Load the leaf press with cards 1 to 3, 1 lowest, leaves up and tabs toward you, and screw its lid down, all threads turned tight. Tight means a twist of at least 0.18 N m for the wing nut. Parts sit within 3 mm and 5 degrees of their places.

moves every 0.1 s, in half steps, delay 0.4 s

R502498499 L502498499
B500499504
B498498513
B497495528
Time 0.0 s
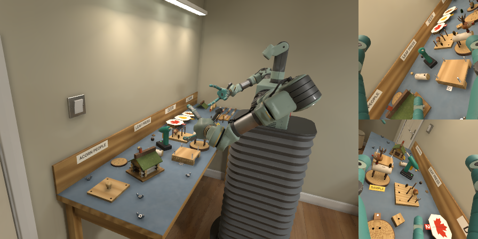C518 R571581640431507428427498569142t500418647i571541647m429541647e674545689 L526580490472512595596510527142t500582647i571459647m429459647e595528418

B495492542
L506496499 B494489555
B493488565
B492486574
B492485579
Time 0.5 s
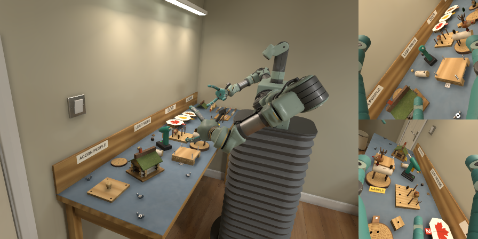C518 R567581637435507424424498565142t500418647i571541647m429541647e670545691 L530580485467512594594510532142t500582647i571459647m429459647e600528417

B491484582
B491485581
B491485579
B493486573
B493487565
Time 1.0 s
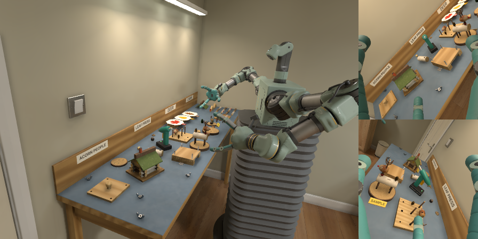C518 R554581623455507411411498545142t500418647i571541647m429541647e642544698 L555580466446512583584510553142t500582647i571459647m429459647e636528416

R501498502 B494490553
B495493541
B497495527
B499498513
hold
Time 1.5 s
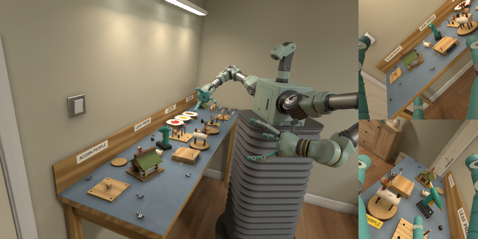C518 R545581604479507403402498521142t500418647i571541647m429541647e609544699 L584580452427512567568510573142t500582647i571459647m429459647e677528425

hold
hold
hold
hold
hold
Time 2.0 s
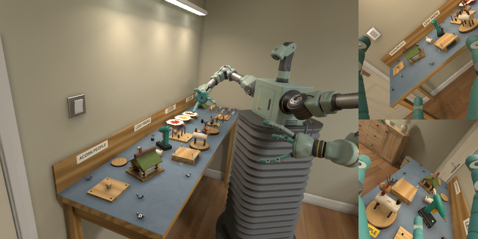C518 R543581599485507401401498515142t500418647i571541647m429541647e599544697 L592580450422512562563510577142t500582647i571459647m429459647e689528430

L498498501498500501500
L495500498493498505500
L487502495488496507500
L483506492482496510500
L476506491477494512500
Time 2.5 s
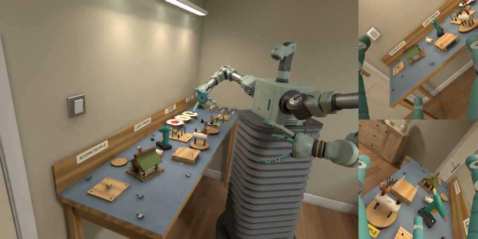C518 R543581599485507401401498515142t500418647i571541647m429541647e599545697 L592580450422512562563510577142t500582647i571459647m429459647e689528430

L470508487472492516500e492514491
L463510485465490519500e493516490
L459512481460490519500e488518488
L454512478454490520500e490522487
L450512476450488521500e487526486
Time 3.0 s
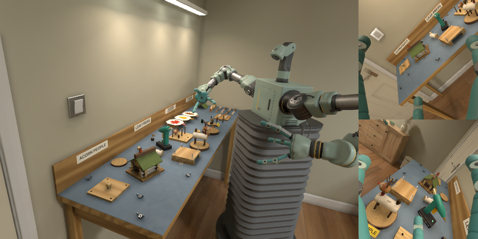C518 R543581599485507401401498515142t500418647i571541647m429541647e599544697 L589581448420514558560523577142t500582647i571459647m429459647e689530429

L447512473444488522500e485528485
L444512472439486520500e485530485
L444514470435488517500e482532484
L443514468432488514500e480534483
L445514467429488513500e478534483
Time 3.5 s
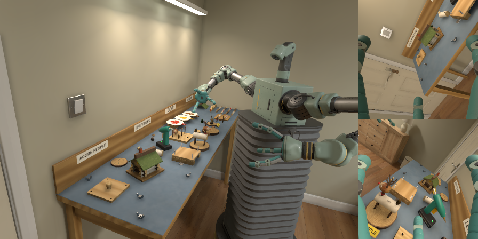C518 R543581599485507401401498515142t500418647i571541647m429541647e599545697 L577585443413518545547558567142t500582647i571459647m429459647e686535426

L445512467425490508500
L448514470424492504500
L450512469421496499500
L455514471421498494500e464534483
L461514475419502489500e462530483
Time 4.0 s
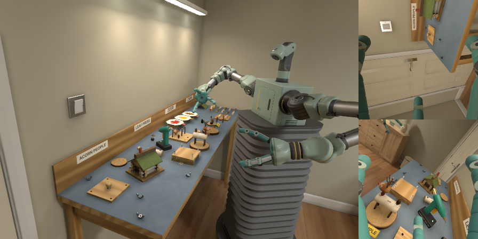C518 R543581599485507401401498515142t500418647i571541647m429541647e599544697 L565588436408526528535586536142t500582647i571459647m429459647e683541423

L468516481419506483500e465534485
L474514485419510478500e463532485
L477514488419516474500e457532486
L483510492420520471500e455528487
L489508496421526468500e451528488
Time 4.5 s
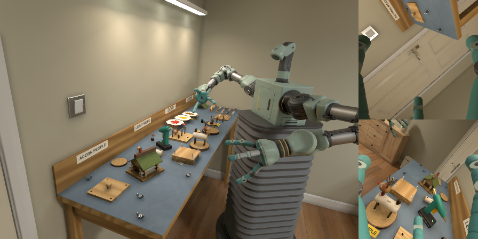C518 R543581599485507401401498515142t500418647i571541647m429541647e599544697 L555592429408539508537591483142t500582647i571459647m429459647e677548420

L496506500422530466500
L501504502425536462500
L505500507426540460500
L509496507428544459500
L510492509431546460500
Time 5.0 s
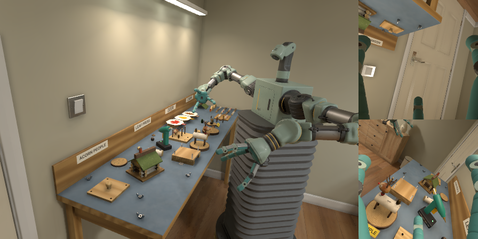C518 R543581599485507401401498515142t500418647i571541647m429541647e599544697 L551596426418556492545556431142t500582647i571459647m429459647e668554417

L514488507435548460500
L514484507439548459500
L516480506441548460500
L515478504445548463500
L515476504447548464500
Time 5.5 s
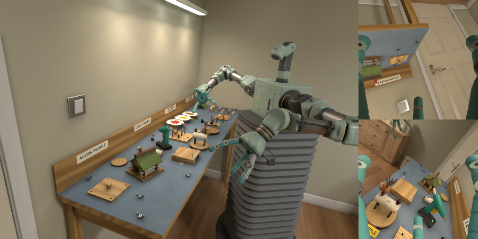C518 R543581599485507401401498515142t500418647i571541647m429541647e599545698 L552596427432571481526499403142t500582647i571459647m429459647e659557416

L514474503451546467500
L512474503454544470500
L512474502460540472500
L509476501465536474500
L509476501468532477500
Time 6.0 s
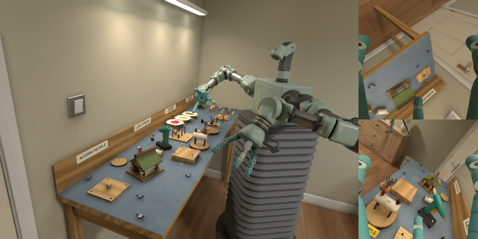C518 R543581599485507401401498515142t500418647i571541647m429541647e599545698 L555593428445578471484456411142t500582647i571459647m429459647e651560415

L506478499472528481500
L506480499476522484500
L504484500482518488500
L504488500488512492500
L504492500493508494500
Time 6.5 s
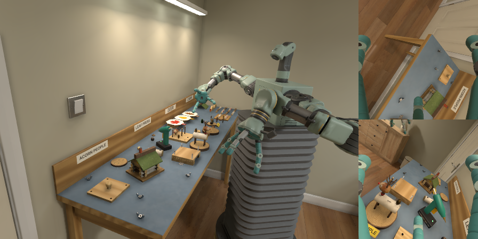C518 R543581599485507401401498515142t500418647i571541647m429541647e599545698 L557587428452579463449440438142t500582647i571459647m429459647e643560415

hold
hold
hold
hold
hold
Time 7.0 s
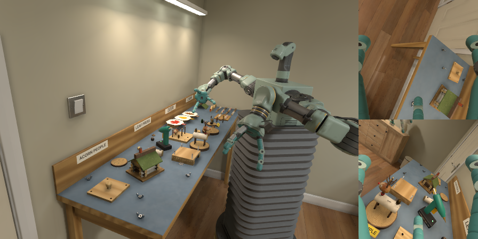C518 R543581599485507401401498515142t500418647i571541647m429541647e599545698 L558585428453579460440438449142t500582647i571459647m429459647e642560415

hold
L504496500
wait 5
R499496503501502502500
R492496506502504506500
R482496510505508511500
R474496515509512516500e502494499
R465494519511518519500e507490501
R456492525515520524500e510488502
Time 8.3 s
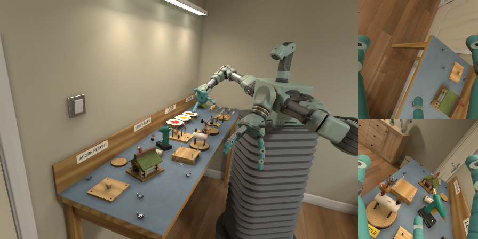C518 R543581599485507401401498515142t500418647i571541647m429541647e599545698 L558585428453579460440439449142t500582647i571459647m429459647e642560415

R449490533516524528500e512492503
R443488540520526531500e515492504
R436486549523530534500e514490503 Le498494501
R431484558527534537500e517490504
R427480568531536537500e519492505
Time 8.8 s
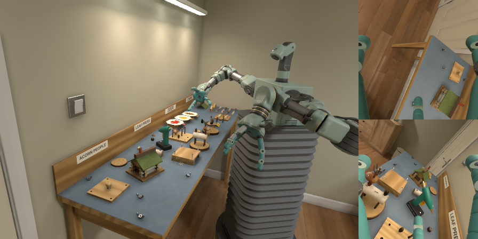C518 R535581603473511404405483525142t500418647i571541647m429541647e601543698 L558585428453579460440439449142t500582647i571459647m429459647e642560415

R426478577534540538500e522494506
R429476587537540536500
R431474597541542535500
R433470607544544531500
R439470617548546530500
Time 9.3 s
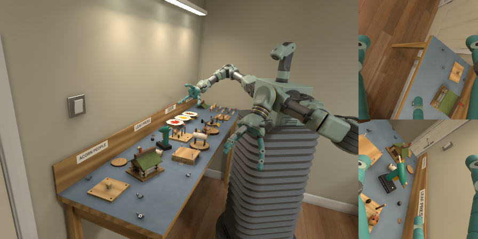C518 R521579613451518415418457538142t500418647i571541647m429541647e605542699 L558585428453579460440439449142t500582647i571459647m429459647e642559415

R447470625550546524500e525502507
R458472631552544519500e527504508
R471472634554544514500e525506507
R483476638556542509500e527512508
R492478638555542502500e523516508
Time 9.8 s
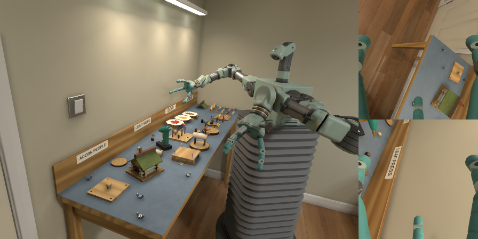C518 R503573637420524445449424540142t500418647i571541647m429541647e612542701 L558585428453579460440439449142t500582647i571459647m429459647e642559415

R504484636554538494500e520516507
R515488631554536488500e520516507
R525494624551532482500e516522506
R532498621551528476500m493504497e513522505
R538504614546524471500m491506496e511526506
